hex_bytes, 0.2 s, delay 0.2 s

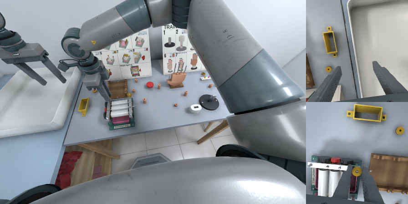R -231 414 327, -1 100 0, -12 -1 99, 24. L -488 352 371, 0 100 1, -99 0 -17, 80. Camera 499, 0 82 57, 100 0 0

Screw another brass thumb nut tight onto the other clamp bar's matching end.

80180480080880DDBCFFF801801800800800800606
